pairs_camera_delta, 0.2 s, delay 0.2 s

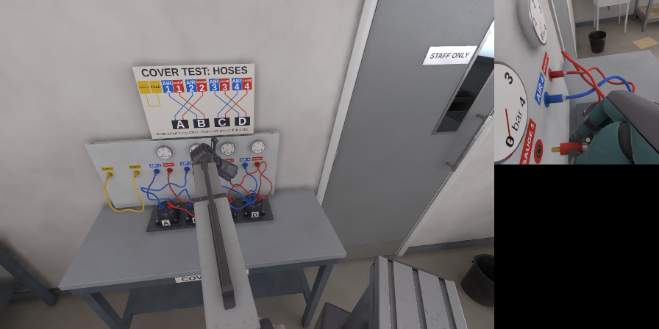R -86 30 1033, -12 21 97, 93 37 4, 0, tips 10 41 119, 17 61 122, 7 33 70, -8 29 63, -17 29 66. Base. Head -64 35. Camera 1696, 0 -82 -58

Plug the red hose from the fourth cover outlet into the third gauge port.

position x=-2 y=-10 z=+13 rotation rx=-0.5 ry=+0.0 rz=+0.1 grip=+1 thumb thumb_x=+11 thumb_y=+32 thumb_z=-21 index index_x=+6 index_y=-37 index_z=-18 middle middle_x=+0 middle_y=+0 middle_z=+0 ring ring_x=+0 ring_y=+0 ring_z=+0 little little_x=+2 little_y=+1 little_z=+0
